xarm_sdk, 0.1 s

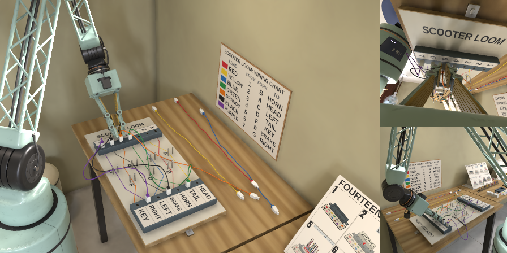R 480 -68 78, -41 -54 -73, 80 -60 0, 12. Camera -566 -784 1029, 75 30 -59, 39 -92 4
arm.set_servo_cartesian([479.9, -67.8, 78.3, 180.0, 42.8, 52.8])
arm.set_gripper_position(56)

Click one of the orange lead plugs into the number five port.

arm.set_servo_cartesian([479.9, -67.8, 69.3, 180.0, 41.9, 52.7])
arm.set_gripper_position(0)
